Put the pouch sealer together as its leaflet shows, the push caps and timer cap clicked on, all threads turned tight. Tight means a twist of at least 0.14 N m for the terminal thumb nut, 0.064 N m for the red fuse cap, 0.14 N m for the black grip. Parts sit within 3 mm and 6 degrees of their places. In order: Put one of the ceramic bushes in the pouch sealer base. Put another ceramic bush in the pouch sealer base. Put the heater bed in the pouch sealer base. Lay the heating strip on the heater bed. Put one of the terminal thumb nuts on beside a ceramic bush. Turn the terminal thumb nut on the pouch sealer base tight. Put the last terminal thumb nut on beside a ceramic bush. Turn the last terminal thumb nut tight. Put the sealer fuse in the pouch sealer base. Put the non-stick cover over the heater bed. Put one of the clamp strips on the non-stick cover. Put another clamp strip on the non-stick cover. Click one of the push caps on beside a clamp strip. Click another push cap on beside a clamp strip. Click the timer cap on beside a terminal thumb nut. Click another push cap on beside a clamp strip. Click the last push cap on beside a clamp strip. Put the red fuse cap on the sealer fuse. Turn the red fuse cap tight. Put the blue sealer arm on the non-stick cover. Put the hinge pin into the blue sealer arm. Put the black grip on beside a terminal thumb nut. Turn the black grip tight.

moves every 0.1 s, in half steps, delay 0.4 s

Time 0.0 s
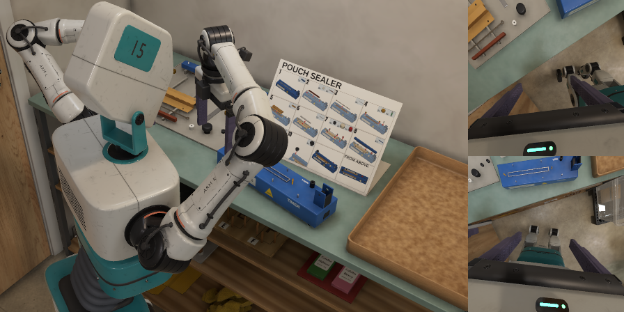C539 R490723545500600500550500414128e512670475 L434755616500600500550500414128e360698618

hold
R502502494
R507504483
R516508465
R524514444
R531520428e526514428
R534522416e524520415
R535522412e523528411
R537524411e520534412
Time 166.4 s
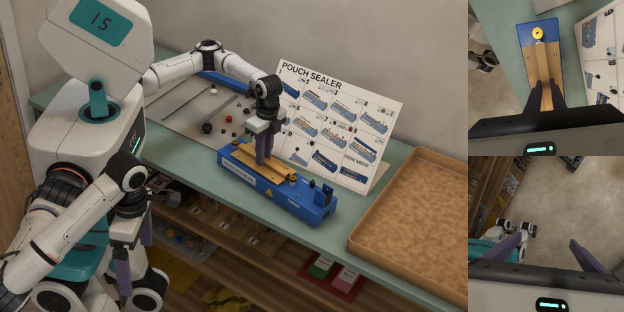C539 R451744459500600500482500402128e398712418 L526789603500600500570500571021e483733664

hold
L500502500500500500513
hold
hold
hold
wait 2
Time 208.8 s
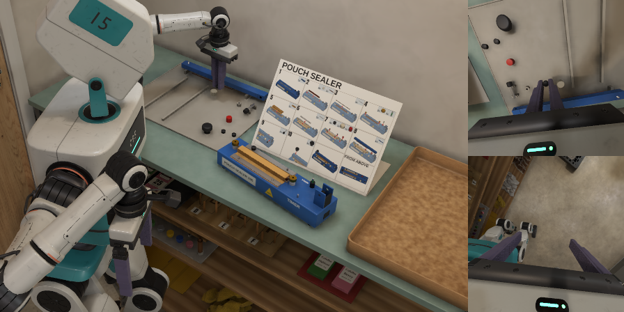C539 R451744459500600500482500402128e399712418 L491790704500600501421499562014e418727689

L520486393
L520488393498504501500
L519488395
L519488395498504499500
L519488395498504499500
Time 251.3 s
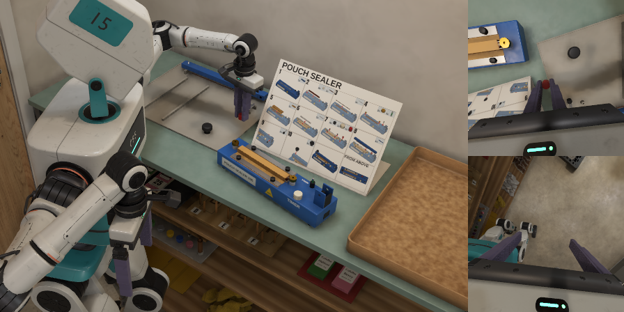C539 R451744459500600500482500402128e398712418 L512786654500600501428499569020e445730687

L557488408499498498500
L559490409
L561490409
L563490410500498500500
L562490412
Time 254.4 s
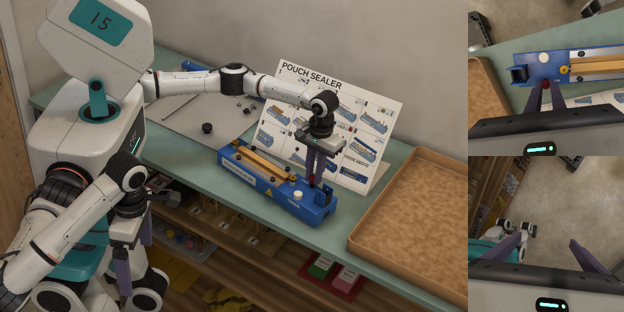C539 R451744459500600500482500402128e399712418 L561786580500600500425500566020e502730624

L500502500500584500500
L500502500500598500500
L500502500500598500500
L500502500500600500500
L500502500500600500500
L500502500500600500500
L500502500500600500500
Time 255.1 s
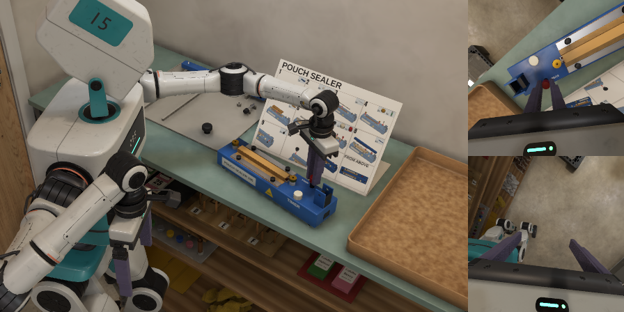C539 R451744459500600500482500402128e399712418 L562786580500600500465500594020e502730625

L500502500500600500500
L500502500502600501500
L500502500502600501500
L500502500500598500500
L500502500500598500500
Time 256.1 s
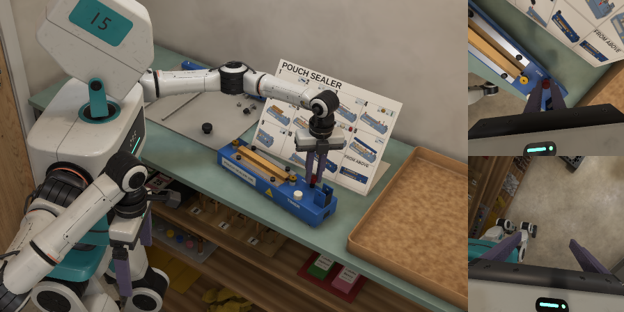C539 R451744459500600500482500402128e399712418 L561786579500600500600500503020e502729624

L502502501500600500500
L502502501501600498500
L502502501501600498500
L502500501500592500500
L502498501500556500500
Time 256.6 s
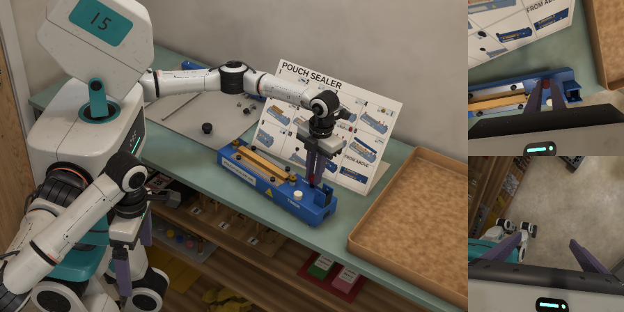C539 R450744459500600500482500402128e399712418 L561786580500600500560500420020e502728624

L502494501500520500500
hold
hold
L502494501501498498510
L502494501501498498509
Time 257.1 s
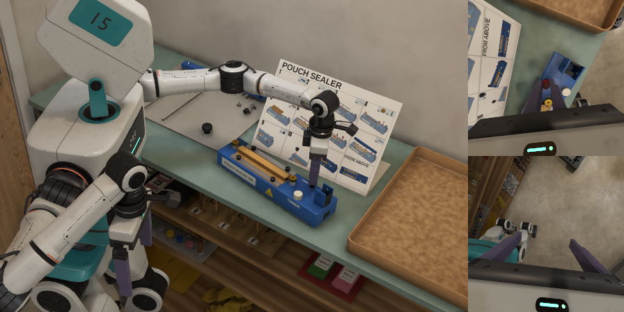C539 R451744459500600500482500402128e399712418 L561786580500600500483500401020e502728625

hold
hold
L500496500500500500500
hold
L498502499500492500500
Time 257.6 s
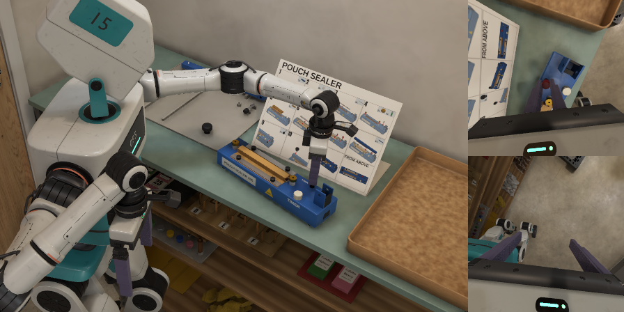C539 R451744459500600500482500402128e399712418 L561786580500600500481500402020e502728624

L498502499500456500500
L500502500500416500500
L500500500500398500500
L500500500500396500500
L500500500500394500500
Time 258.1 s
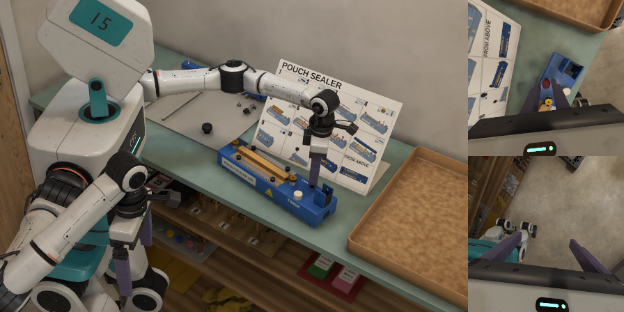C539 R451744459500600500482500402128e399712418 L561786580500600500488500401029e502728625

L500502500500394500500
L500502500500394500500
L500500500498394499500
L501500498498396499500
L500500500500396500500
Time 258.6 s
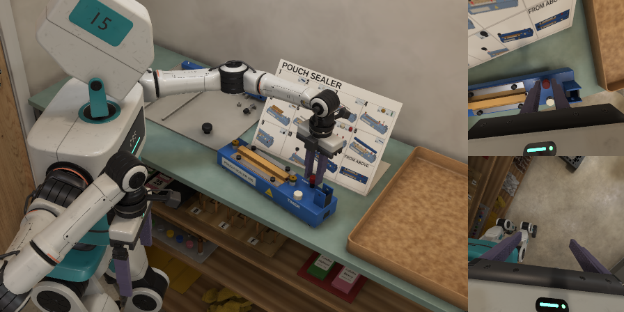C539 R451744459500600500482500402128e399712418 L561786580500600500575500434029e502728624

L500500500500394500500
L500500500500394500500
L500502500500394500500
L500502500500394500500
L500500500500396500500
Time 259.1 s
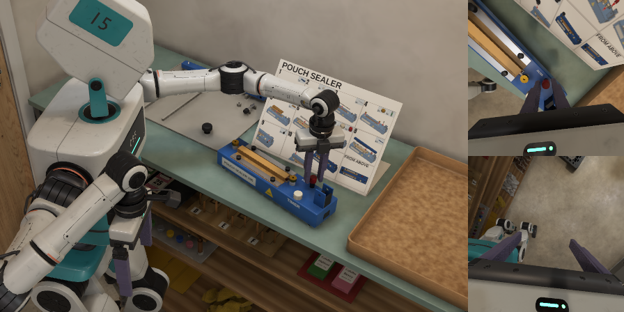C539 R451744459500600500482500402128e399712418 L561786580500600500596500528029e502729624

L500500500500396500500
L500502500500394500500
L500502500500394500500
L500500500500394500500
L500500500500394500500
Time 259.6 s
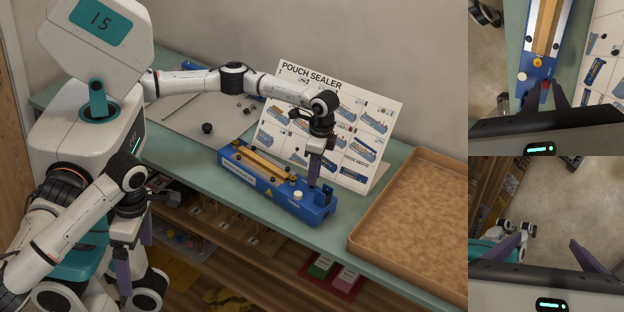C539 R451744459500600500482500402128e399712418 L562786580500600500528500596029e502729625

L500502500500396500500
L500502500500396500500
L500500500500394500500
L500500500500394500500
L500500500499394502500
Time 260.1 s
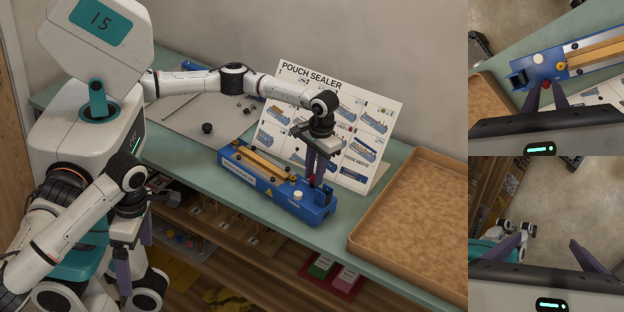C539 R451744459500600500482500402128e399712418 L562786580500600500433500574029e502730625

L500500500499402502500
L500500500500440500500
hold
L500500500500498500500
hold
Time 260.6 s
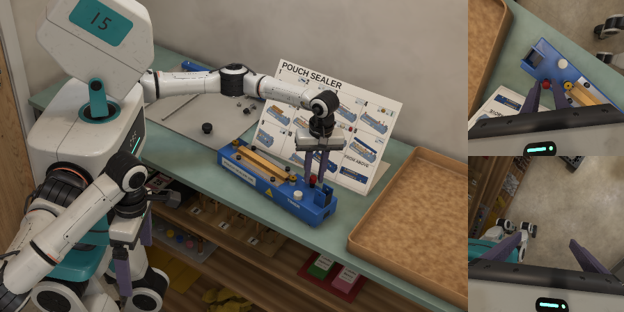C539 R451744459500600500482500402128e399712418 L562787580500600500401500484029e502731624

L500500500500500500486
hold
hold
hold
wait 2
L500500500500508500500
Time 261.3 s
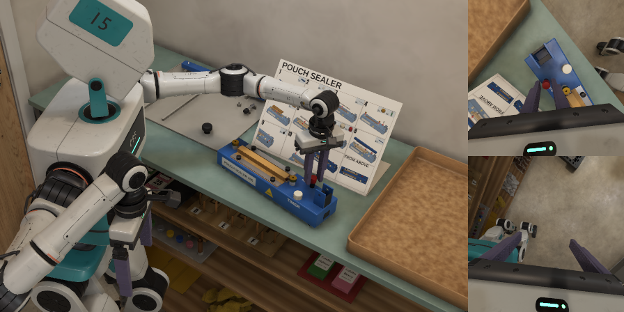C539 R451744459500600500482500402128e399712418 L562787580500600500406500467029e502731624

L500500500500544500500
L500500500500584500500
L500500500500602500500
L500500500500606500500
L500500500500606500500
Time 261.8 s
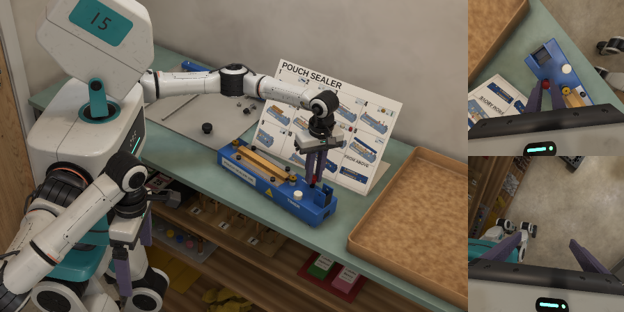C539 R451744459500600500482500402128e399712418 L561787580500600500405500469019e502731624

L500500500500604500500
L500500500500604500500
L500500500500606500500
L500500500501606498500
L500500500501606498500
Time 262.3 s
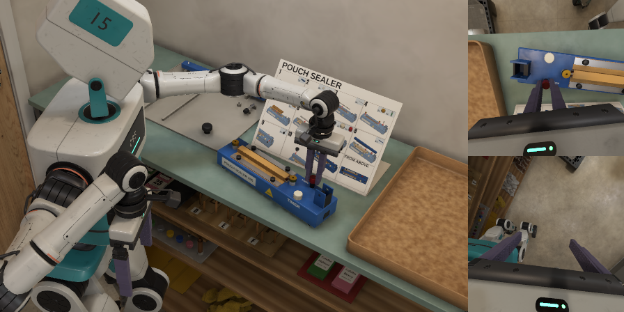C539 R451744459500600500482500402128e399712418 L561787580500600500418500557019e502730624

L500500500500606500500
L500500500500606500500
L500500500500606500500
L500500500500604500500
L500500500500604500500
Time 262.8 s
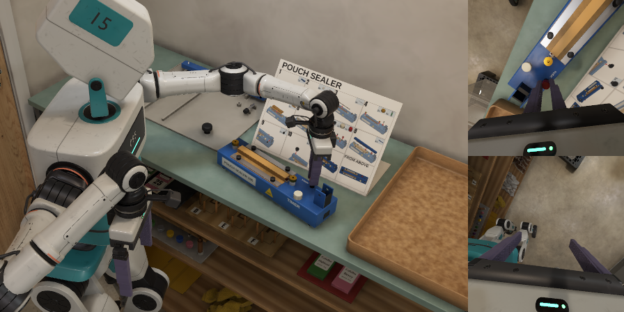C539 R451744459500600500482500402128e399712418 L561787580500600500504500600019e502730625

L500500500500606500500
L500500500501606498500
L500500500500606500500
L500500500500606500500
L500500500500606500500
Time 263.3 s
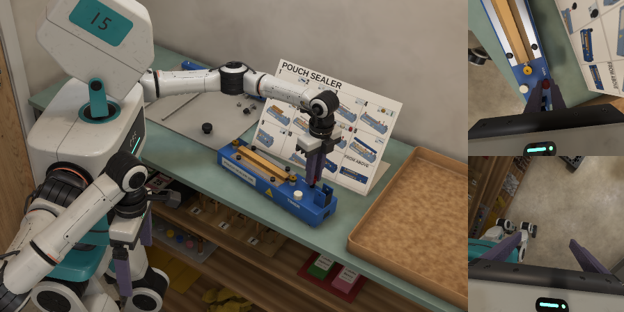C539 R451744459500600500482500402128e399712418 L561787580500600500586500551019e502729625

L500500500500604500500
L500500500500604500500
L500500500500606500500
L500500500500606500500
L500500500500606500500
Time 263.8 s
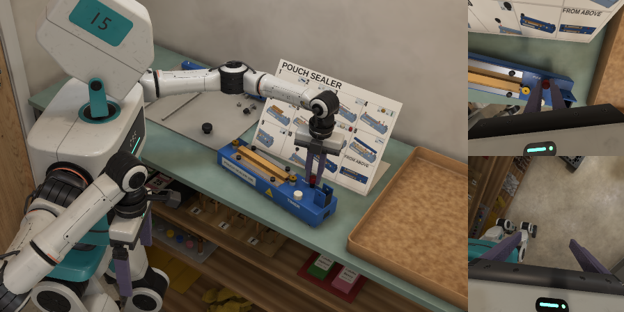C539 R451744459500600500482500402128e399712418 L561787580500600500589500454019e502729625

L500500500500598500500
L500500500500560500500
L500500500500522500500
hold
hold
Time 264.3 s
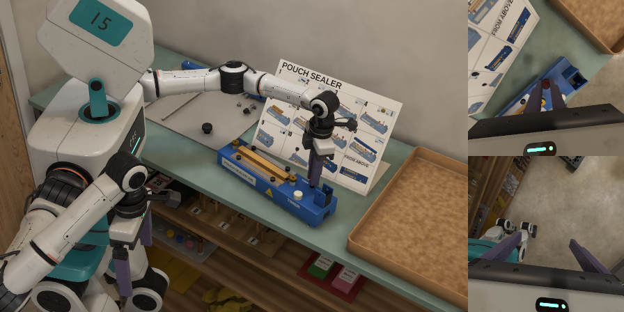C539 R451744459500600500482500402128e399712418 L561787580500600500508500400019e502728625

L500500500500498500510
L500500500500498500509
hold
hold
hold
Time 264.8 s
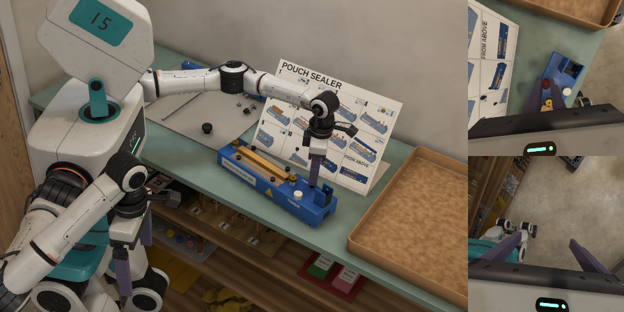C539 R451744459500600500482500402128e399712418 L561787580500600500481500402019e502728624

hold
L500500500500494500500
L500500500500456500500
L500500500500416500500
L500500500500398500500
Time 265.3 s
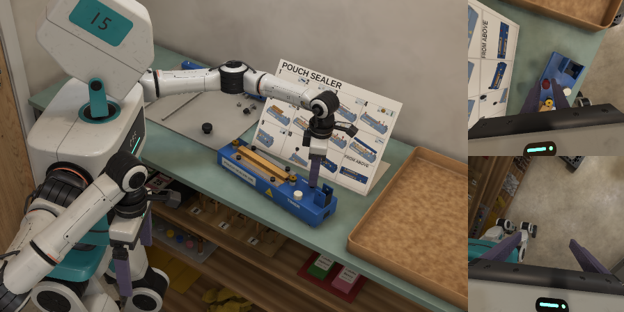C539 R451744459500600500482500402128e399712418 L561787580500600500482500402028e502728624

L500500500500394500500
L500500500500394500500
L500500500500394500500
L500500500500394500500
L500500500500396500500
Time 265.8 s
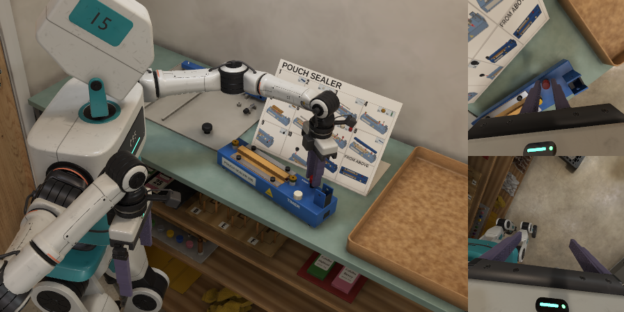C539 R451744459500600500482500402128e399712418 L562787580500600500543500410028e502728624

L500500500500396500500
L500500500500394500500
L500500500501394498500
L500500500501394498500
L500500500500394500500
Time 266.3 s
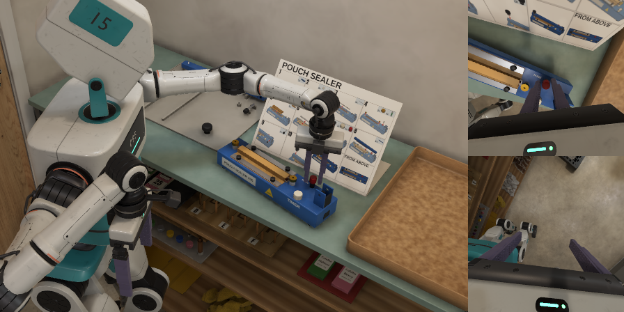C539 R451744459500600500482500402128e399712418 L561787580499600500599501488028e502729624

L500500500500396500500
L500502500500396500500
L500500500500394500500
L500500500500394500500
L501500498500396500500
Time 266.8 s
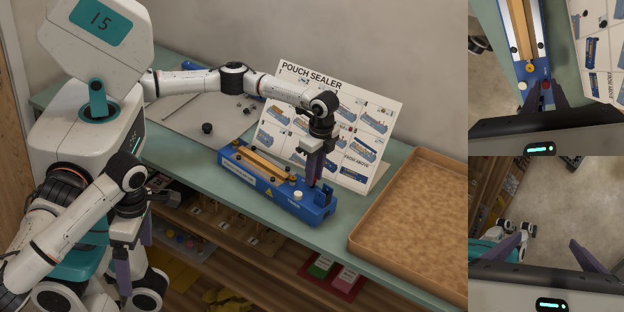C539 R451744459500600500482500402128e399712418 L561787580500600500563500578028e502729624

L500500500500396500500
L500500500500394500500
L500500500500394500500
L500500500500394500500
L500500500500394500500
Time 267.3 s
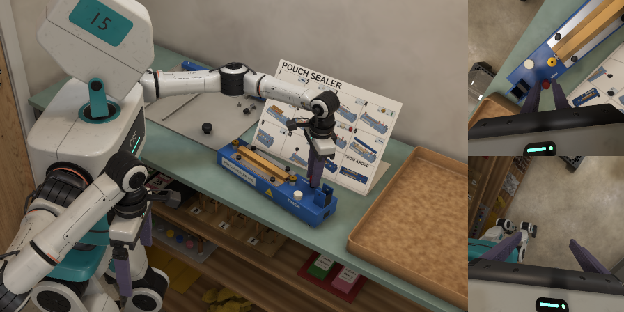C539 R451744459500600500482500402128e399712418 L562787579500600500468500595028e502730624

L499500502500394500500
L500500500500396500500
L500500500500402500500
L500500500500440500500
L500500500500480500500
